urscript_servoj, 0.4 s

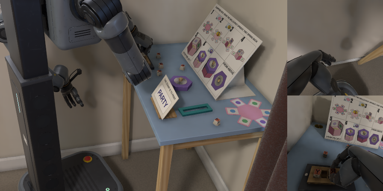R joints 27 7 -71 97 -10 -98 120, 454 106 836, 15 28 -95, 79 -61 -6, 3, tips 16 32 123, 24 58 125, 6 44 64, -13 42 57. L joints -45 12 -21 82 -30 -25 134, 168 255 527, 31 -49 -81, -7 -87 50, 96, tips 17 13 122, 29 -106 123, 6 -107 125, -18 -107 121. Torso joints 681. Camera -363 -1131 1609, 46 68 -57, 85 -53 5
servoj([0.4770, 0.1245, -1.2356, 1.6923, -0.1792, -1.7108, 2.0999]) # right
rq_move(247) # right
set_thumb([0.016, 0.032, 0.123]) # right
set_index([0.024, 0.058, 0.125]) # right
set_middle([0.006, 0.044, 0.064]) # right
set_ring([-0.013, 0.042, 0.057]) # right
servoj([-0.7775, 0.2120, -0.3699, 1.4357, -0.5175, -0.4294, 2.3372]) # left
rq_move(0) # left
set_thumb([0.017, 0.013, 0.122]) # left
set_index([0.029, -0.106, 0.123]) # left
set_middle([0.006, -0.107, 0.125]) # left
set_ring([-0.018, -0.107, 0.121]) # left
set_torso([0.681])

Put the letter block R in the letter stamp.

servoj([0.4729, 0.1219, -1.2408, 1.6742, -0.1836, -1.6981, 2.1084]) # right
rq_move(255) # right
set_thumb([0.018, 0.041, 0.120]) # right
set_index([0.024, 0.049, 0.121]) # right
